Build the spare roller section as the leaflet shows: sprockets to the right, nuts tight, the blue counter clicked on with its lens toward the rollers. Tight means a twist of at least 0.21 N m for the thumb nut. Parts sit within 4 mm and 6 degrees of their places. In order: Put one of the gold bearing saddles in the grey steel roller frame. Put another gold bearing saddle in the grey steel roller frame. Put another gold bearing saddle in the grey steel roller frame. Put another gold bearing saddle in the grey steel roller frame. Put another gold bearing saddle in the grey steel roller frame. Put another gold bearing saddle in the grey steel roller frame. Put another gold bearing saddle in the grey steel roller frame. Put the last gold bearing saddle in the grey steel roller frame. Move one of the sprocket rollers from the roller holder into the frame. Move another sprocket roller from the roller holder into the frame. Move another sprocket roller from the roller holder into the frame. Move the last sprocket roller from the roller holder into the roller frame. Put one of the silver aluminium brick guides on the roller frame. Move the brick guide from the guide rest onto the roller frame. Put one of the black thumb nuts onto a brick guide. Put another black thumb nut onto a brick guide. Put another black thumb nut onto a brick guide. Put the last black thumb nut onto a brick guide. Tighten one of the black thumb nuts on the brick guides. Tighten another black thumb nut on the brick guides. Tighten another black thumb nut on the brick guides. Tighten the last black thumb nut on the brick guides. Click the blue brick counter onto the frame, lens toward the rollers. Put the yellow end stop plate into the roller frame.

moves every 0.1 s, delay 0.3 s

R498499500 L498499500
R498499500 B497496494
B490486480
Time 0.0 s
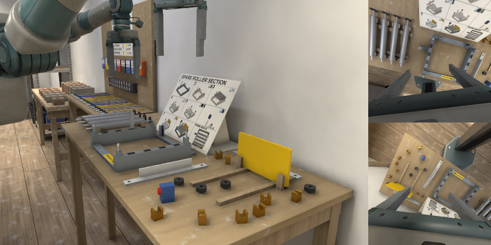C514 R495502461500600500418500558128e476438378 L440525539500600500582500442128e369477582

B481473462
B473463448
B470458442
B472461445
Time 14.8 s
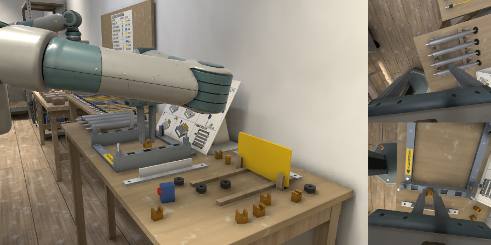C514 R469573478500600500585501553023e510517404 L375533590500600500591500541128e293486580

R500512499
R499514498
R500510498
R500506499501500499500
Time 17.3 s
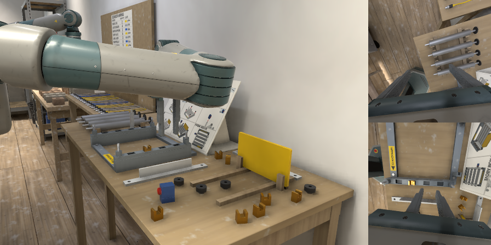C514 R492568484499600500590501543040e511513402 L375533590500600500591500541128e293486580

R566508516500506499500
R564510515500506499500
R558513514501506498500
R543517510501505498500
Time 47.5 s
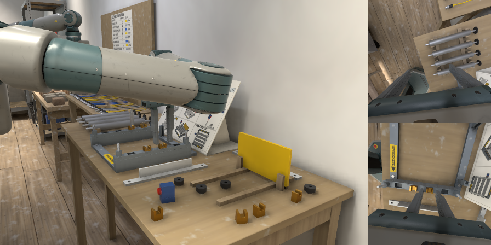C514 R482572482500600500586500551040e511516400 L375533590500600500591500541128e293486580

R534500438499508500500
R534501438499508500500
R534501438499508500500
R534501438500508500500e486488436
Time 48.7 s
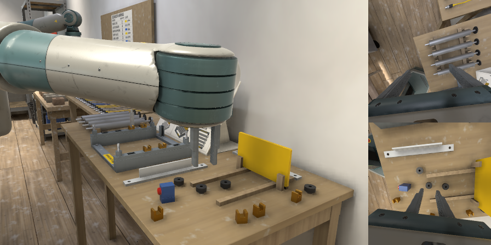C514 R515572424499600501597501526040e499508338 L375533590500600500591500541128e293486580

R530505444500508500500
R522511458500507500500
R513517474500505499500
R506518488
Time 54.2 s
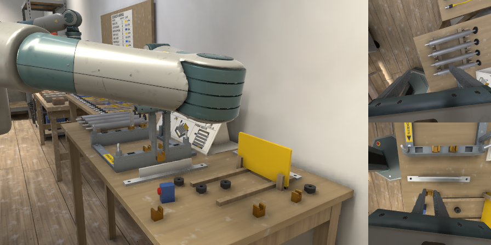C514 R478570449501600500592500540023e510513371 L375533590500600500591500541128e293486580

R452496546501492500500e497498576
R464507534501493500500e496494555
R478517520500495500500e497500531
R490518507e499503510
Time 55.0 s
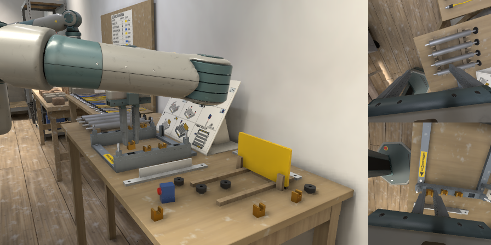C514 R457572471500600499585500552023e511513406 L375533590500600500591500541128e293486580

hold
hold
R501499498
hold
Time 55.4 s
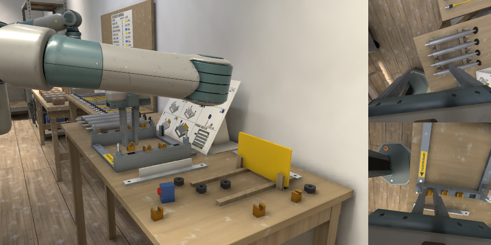C514 R457572471500600500585500552023e511513406 L375533590500600500591500541128e293486580

R501499498
hold
hold
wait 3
R500502499501499501500
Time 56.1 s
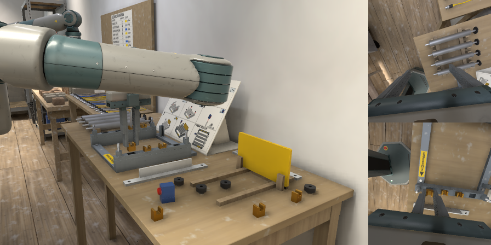C514 R457572470500600499585500552023e511513406 L375533590500600500591500541128e293486580

R500505499
R500508499
R499510499
R499513499
R499514499
R500511498
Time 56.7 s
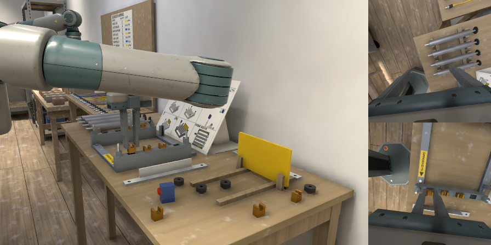C514 R457575470500600500585500553023e511515405 L375533590500600500591500541128e293486580

hold
hold
hold
hold
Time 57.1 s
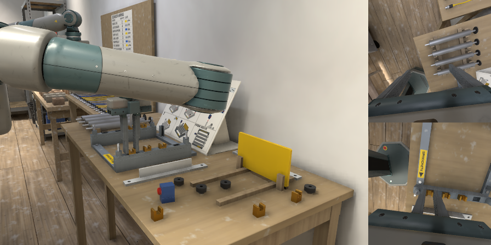C514 R457578471499600500585500553023e510517404 L375533590500600500591500541128e293486580

R500502498500500500510
hold
hold
hold
hold
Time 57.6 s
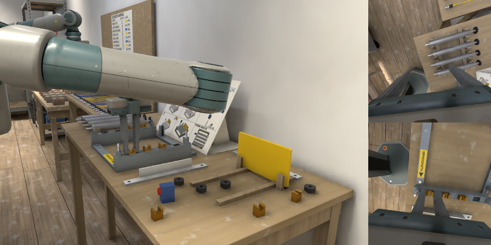C514 R457578470500600500585500553033e510518404 L375533590500600500591500541128e293486580

hold
R501486498
R506474497500500500507
R521467490500499500500
R539470482
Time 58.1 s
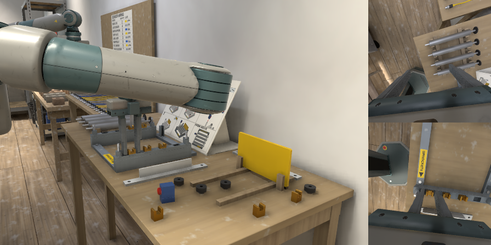C514 R457579470500600500585500553033e510518404 L375533590500600500591500541128e293486580

R554477474500499500500
R562482470500499500500
R565485469500498500500
R565486469
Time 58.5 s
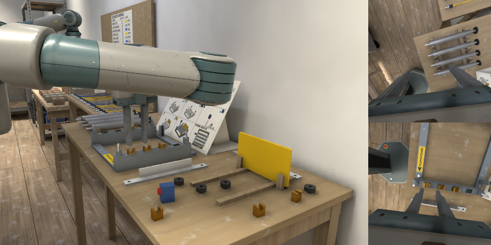C514 R467568466499600500584500554040e512511394 L375533590500600500591500541128e293486580

R565487470500498499500e495489450
R565487469e494487453
R565487469500498499500
R565487469
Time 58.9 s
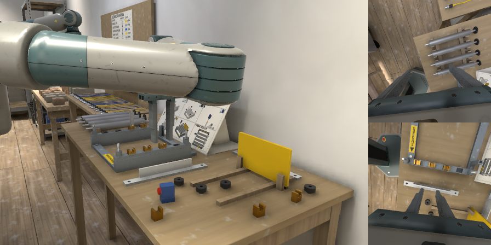C514 R488564457499600500583501556040e511507375 L375533590500600500591500541128e293486580

R564486470
R565486470500499499500
R565486470500498499500
R565487470
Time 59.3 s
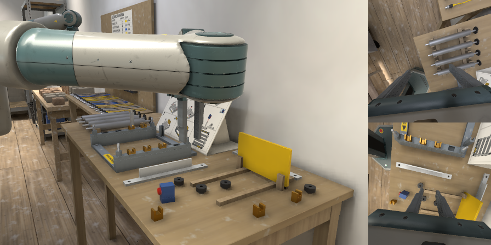C514 R509560447499600500582501557040e509504362 L375533590500600500591500541128e293486580

R564487470500498499500
R564487470
R565487470500499499500
R565488470500498499500e502493505
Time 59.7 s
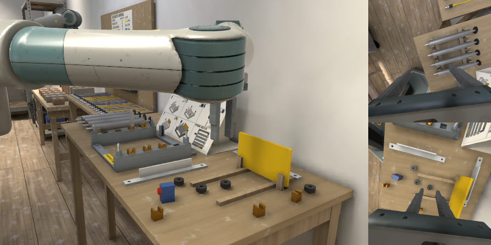C514 R530556437499600501581501559040e507502356 L375533590500600500591500541128e293486580

R565492471e503493509
R563500471499498499500e504496514
R557517474499498498500e505501515
R549534478499498498500e504510515
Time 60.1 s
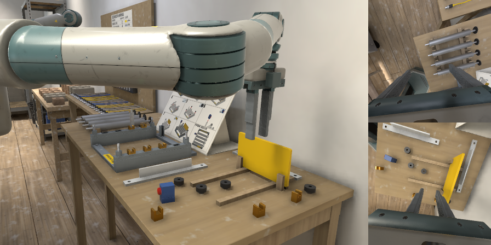C514 R549552429498600501580501560040e507501355 L375533590500600500591500541128e293486580

R535550484499498498500
R521558491500498499500
R510554496
R503544498500499499500
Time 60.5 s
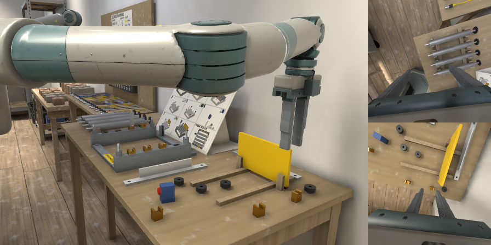C514 R568560420498600501578501562040e508502360 L375533590500600500591500541128e293486580

R500530500
R499520500
R499512500
R499506500
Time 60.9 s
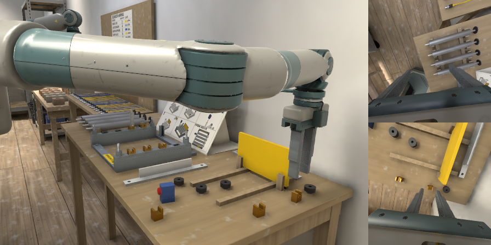C514 R571576419499600500578501563040e508508361 L375533590500600500591500541128e293486580

hold
hold
hold
hold
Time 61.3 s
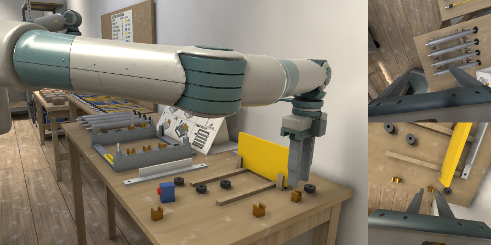C514 R571580419499600500578500563040e508510361 L375533590500600500591500541128e293486580

hold
R498499500
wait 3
R499508500500501499500
R500515501
R500520501
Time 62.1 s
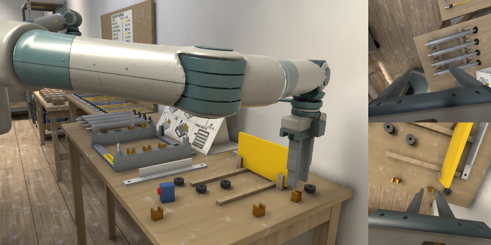C514 R571580419499600501578500563040e508510361 L375533590500600500591500541128e293486580

R500518501500501499500
R500513500
R499509499
R499505499
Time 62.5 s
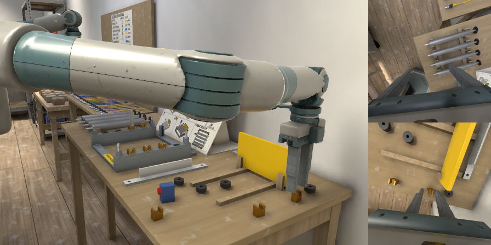C514 R571585419500600500578500562040e508512361 L375533590500600500591500541128e293486580

R499503499
hold
hold
R499499500500500500471
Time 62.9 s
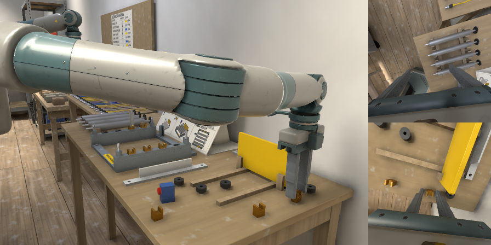C514 R571588419500600500579499562040e508513361 L375533590500600500591500541128e293486580

hold
hold
hold
hold
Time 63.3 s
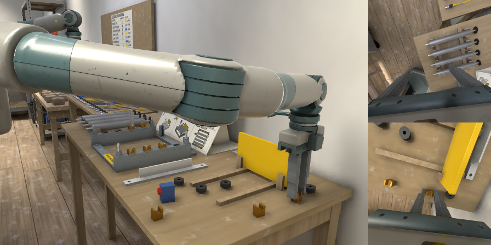C514 R571588419500600500579500562023e508513361 L375533590500600500591500541128e293486580

hold
R500486500
R499471500
R499451500500501500500
R497438501
R492432505500502500500
R486433512
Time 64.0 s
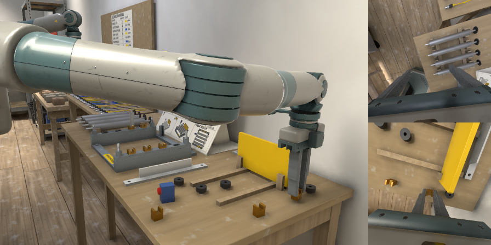C514 R571583419500600500579499562023e508510361 L375533590500600500591500541128e293486580

R474443522500502500500
R463457532499502500500e504483510
R454475541499502501500
R449490545500502501500
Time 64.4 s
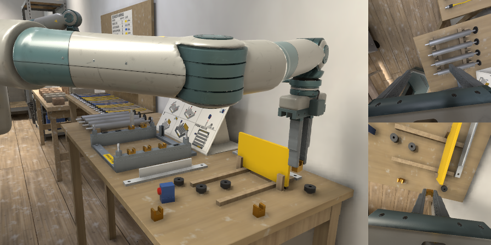C514 R569563422501600501580499560023e509503361 L375533590500600500591500541128e293486580

R447500547
R446506548501502501500
R446508548
R446509548500502501500
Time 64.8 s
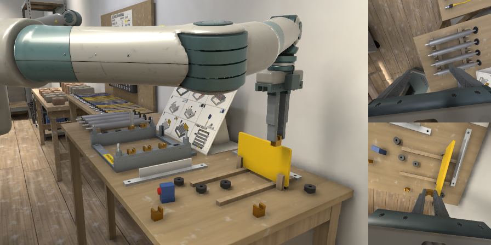C514 R555554435501600500581499559023e509501364 L375533590500600500591500541128e293486580

R447509548
R447509548
R447509548501502500500
R446508548e503506540
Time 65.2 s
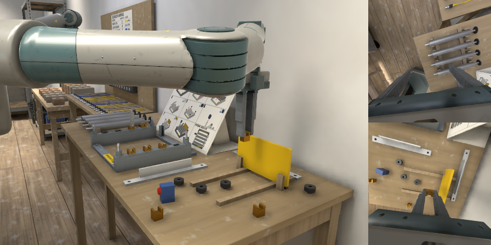C514 R538557450501600500582500557023e511503372 L375533590500600500591500541128e293486580

R447508548501502500500e502505544 Le503501501
R447508547e501504547
R447509547500501501500
R447508547500501501500
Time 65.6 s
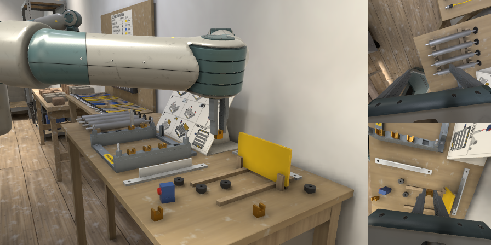C514 R521560467501600500583499555023e512505384 L375533590500600500591500541128e293485580

R448511547500502501500
R451514543
R463521532501502500500
R478525518
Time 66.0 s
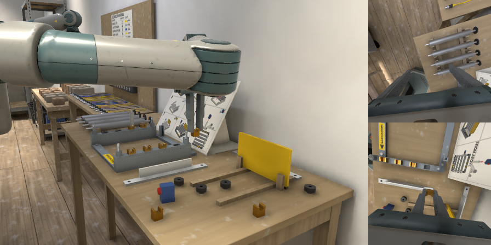C514 R504563482500600499584500554023e512507401 L375533590500600500591500541128e293486580

R491521506
R497512501
hold
hold
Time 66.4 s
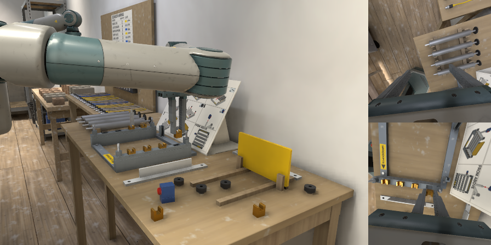C514 R493570493500600500585500553023e510512410 L375533590500600500591500541128e293486580

hold
hold
R500499498
hold
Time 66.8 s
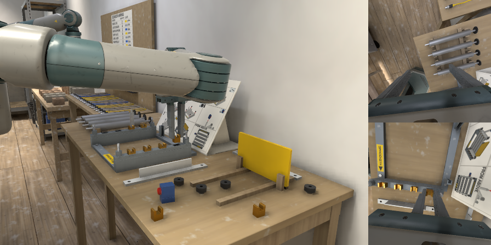C514 R492572493500600500585500552023e510513410 L375533590500600500591500541128e293486580

R501499497
R501499497
hold
hold
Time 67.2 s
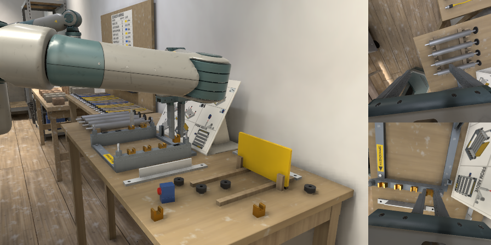C514 R492572493500600500585500552023e510513410 L375533590500600500591500541128e293486580

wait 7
R499499500
hold
hold
hold
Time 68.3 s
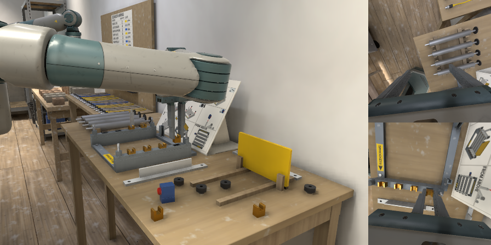C514 R493573493500600500585500552023e510513409 L375533590500600500591500541128e293486580

hold
hold
R500499498
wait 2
R500501498
R500504498500499500500
R500508498
R500510499
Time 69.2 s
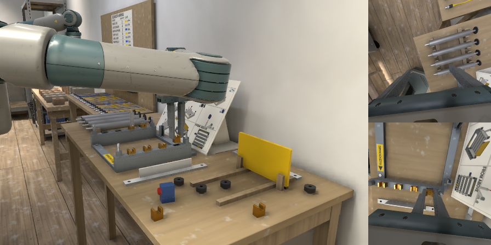C514 R492573493500600500585500552023e510513409 L375533590500600500591500541128e293486580

R500512499
R500513499
R500511498
hold
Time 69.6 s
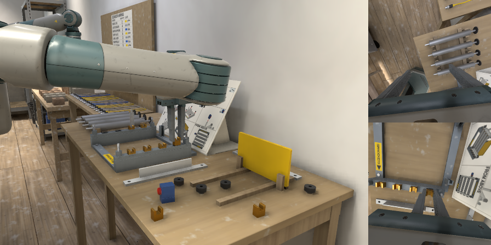C514 R492576493500600500585500553023e510514409 L375533590500600500591500541128e293486580

hold
hold
R500501498500500500510
hold
hold
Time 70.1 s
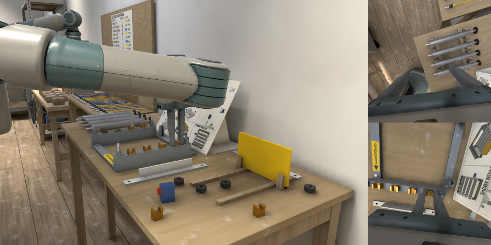C514 R492578493500600500585500553023e510516409 L375533590500600500591500541128e293486580

hold
hold
hold
hold
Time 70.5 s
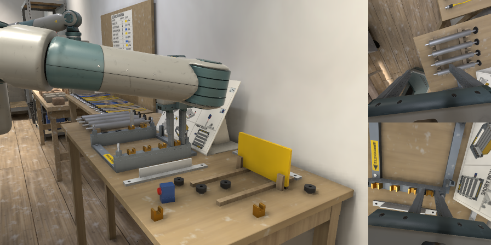C514 R493579492500600500585500553033e510516409 L375533590500600500591500541128e293486580

R501487498
R503475494500500500507
R511472479500501500500
R520478461
R529488447500502500500
R533495439
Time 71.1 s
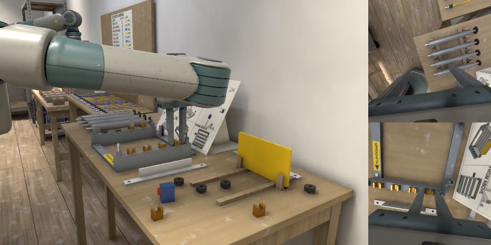C514 R493574492500600500585500553040e510513407 L375533590500600500591500541128e293486580

R534499437500502501500
R534500437
R534501438499502500500e496493439
R533501438
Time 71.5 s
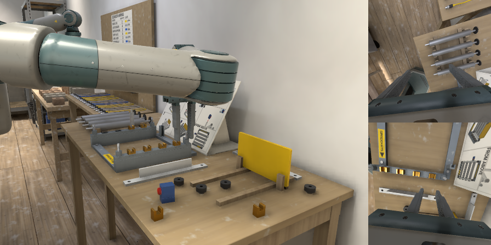C514 R502570476500600500586499552040e512511388 L375533590500600500591500541128e293486580

R533501437499502500500
R534500437500502500500
R534501437
R534501437500502500500
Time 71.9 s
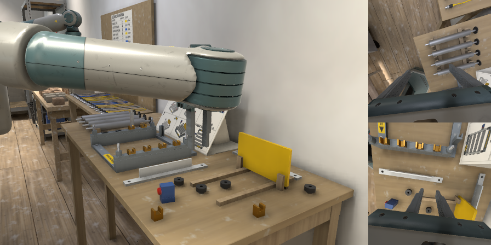C514 R513571456500600500586500550040e510509368 L375533590500600500591500541128e293486580

R534501437
R534500438
R533500438500501500500
R533501438500502500500
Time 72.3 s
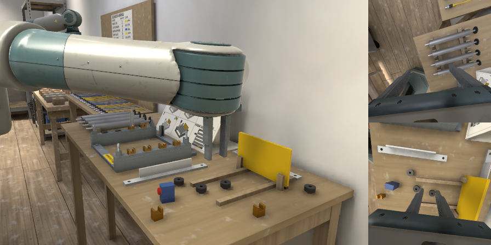C514 R524571436500600500588500548040e505507350 L375533590500600500591500541128e293486580

R532502439
R530505443499502499500
R523511458
R514517474
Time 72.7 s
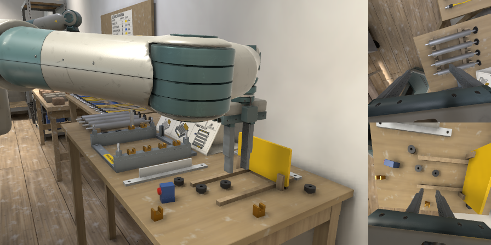C514 R535572416499600501588500547040e498506337 L375533590500600500591500541128e293486580

R506518488
R502515495
R500510498
R499505499
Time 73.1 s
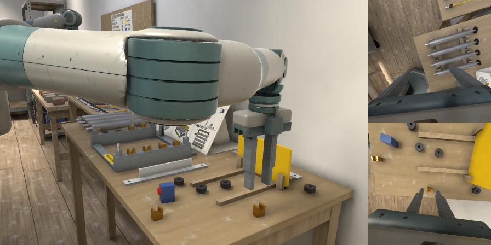C514 R542575403500600500589500546040e495505332 L375532589500600500591500541128e293486580

R499502500
hold
R499500500
hold
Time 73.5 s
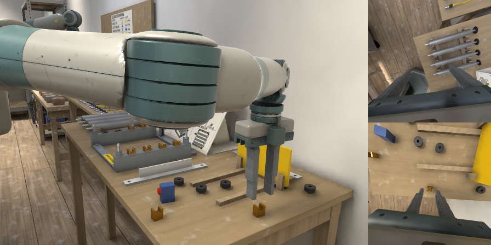C514 R543579402500600500589500546040e495506331 L375533590500600500591500541128e293486580

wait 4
R499498500
hold
hold
R499507501501501500500
R499515501501502500500
R499520501
